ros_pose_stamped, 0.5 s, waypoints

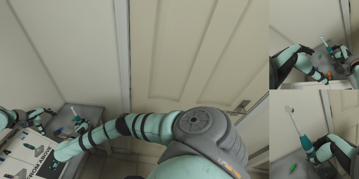R 552 -101 104, 89 -8 -44, -9 -100 0, 24, tips 13 20 105, 18 57 105, 3 57 106. L 535 11 235, -10 -14 -99, -79 62 0, 81, tips 13 10 103, 20 -89 104, 5 -89 105. Base. Camera 58 -60 677, 54 -55 -64, -71 -71 1
right_pose: {position: {x: 0.5519, y: -0.1010, z: 0.1041}, orientation: {x: 0.847, y: -0.038, z: 0.529, w: 0.024}}
right_gripper: {position: 0.0236}
right_thumb: {thumb_x: 0.0129, thumb_y: 0.0204, thumb_z: 0.1049}
right_index: {index_x: 0.0182, index_y: 0.0568, index_z: 0.1053}
right_middle: {middle_x: 0.0033, middle_y: 0.0565, middle_z: 0.1055}
left_pose: {position: {x: 0.5351, y: 0.0110, z: 0.2346}, orientation: {x: 0.435, y: -0.896, z: 0.039, w: 0.077}}
left_gripper: {position: 0.0806}
left_thumb: {thumb_x: 0.0127, thumb_y: 0.0104, thumb_z: 0.1033}
left_index: {index_x: 0.0199, index_y: -0.0889, index_z: 0.1043}
left_middle: {middle_x: 0.0054, middle_y: -0.0895, middle_z: 0.1053}
base: {forward: 0.0000, left: 0.0000, turn_left: 0.000}

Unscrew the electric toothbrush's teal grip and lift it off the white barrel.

right_pose: {position: {x: 0.5536, y: -0.1033, z: 0.1044}, orientation: {x: 0.834, y: 0.156, z: 0.520, w: -0.097}}
right_gripper: {position: 0.0055}
right_thumb: {thumb_x: 0.0160, thumb_y: 0.0488, thumb_z: 0.0938}
right_index: {index_x: 0.0168, index_y: 0.0391, index_z: 0.0991}
right_middle: {middle_x: 0.0036, middle_y: 0.0458, middle_z: 0.1013}
left_pose: {position: {x: 0.5351, y: 0.0111, z: 0.2345}, orientation: {x: 0.435, y: -0.896, z: 0.039, w: 0.077}}
left_thumb: {thumb_x: 0.0127, thumb_y: 0.0103, thumb_z: 0.1033}
left_middle: {middle_x: 0.0049, middle_y: -0.0895, middle_z: 0.1053}
